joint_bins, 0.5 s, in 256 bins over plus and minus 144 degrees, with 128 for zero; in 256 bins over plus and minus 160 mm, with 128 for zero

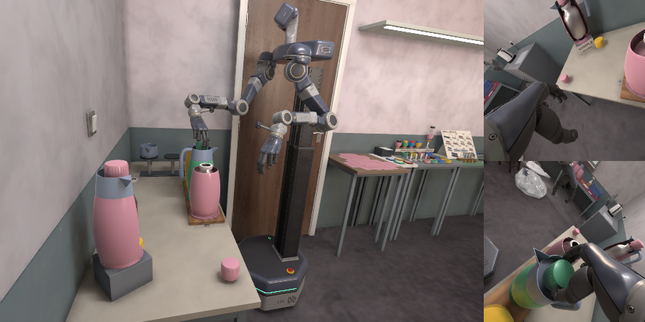R joints -28 48 12 45 29 -88 -85, 503 103 317, 1 1 -100, -27 96 1, 56, tips 15 10 124, 24 82 126, 6 81 125, -10 41 66, -22 39 59. L joints -17 -36 42 119 4 -59 34, 270 418 289, -1 0 -100, -67 -74 1, 67, tips 15 -6 124, 24 -87 125, 7 -87 125, -10 -41 65, -22 -39 59. Torso joints 828. Base. Camera 676 1406 635, -28 -92 -29, -96 27 8

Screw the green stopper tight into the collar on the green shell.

126 122 130 138 125 134 142 101 130 162 120 126 108 126 127 109 124 128 128 124 129 128 125 128 128 128 128 128 128 128 177 128 128 128 128 128 128 128 128 128 128 128 128 128 128 128 128 128 128 128
